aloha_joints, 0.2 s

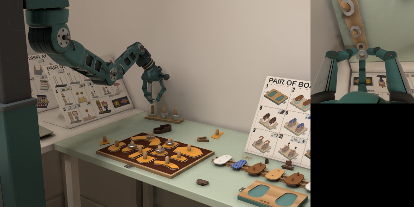R joints -13 54 55 -28 -78 -134, 691 90 858, 5 3 -100, -82 57 -3, 28, tips 0 -23 152, 19 11 152, -18 11 151. Torso joints 572. Base. Camera -736 -1102 1349, 74 61 -27, 63 -77 -1
[-0.224, 0.941, 0.964, -0.492, -1.364, -2.330, 0.19, 0.000, -0.023, 0.152, 0.019, 0.011, 0.152, -0.018, 0.011, 0.151, 0.572, 0.000, 0.000, 0.000]

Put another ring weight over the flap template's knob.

[-0.171, 0.813, 1.276, -0.491, -1.532, -2.417, 0.09, 0.000, -0.014, 0.148, 0.009, 0.005, 0.147, -0.009, 0.005, 0.146, 0.572, 0.000, 0.000, 0.000]
